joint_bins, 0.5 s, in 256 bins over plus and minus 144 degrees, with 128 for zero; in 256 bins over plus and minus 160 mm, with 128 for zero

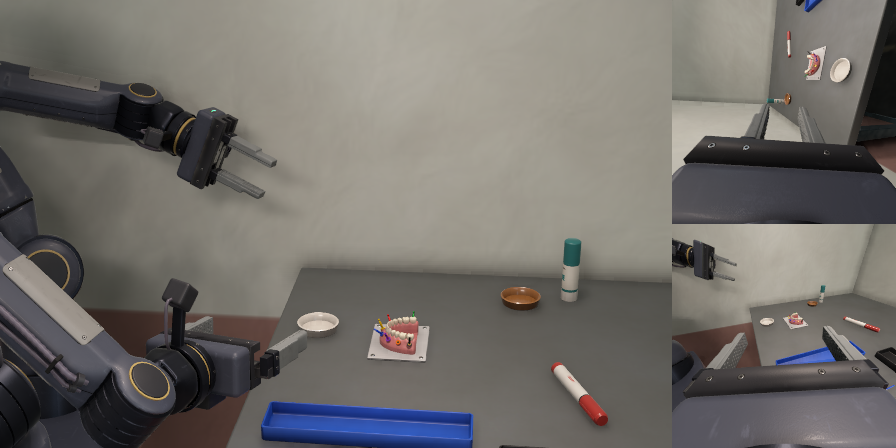R joints 34 -3 -1 123 67 80 47, 374 -208 1006, 49 86 -14, 87 -49 6, 110. L joints 13 -28 0 129 55 35 11, 388 215 1051, 83 -44 -35, -37 4 -93, 41. Torso joints 367. Camera 406 -1247 1537, 6 93 -36, 100 -7 -1

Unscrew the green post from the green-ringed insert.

128 128 128 128 128 128 128 255 120 140 128 119 112 134 99 22 128
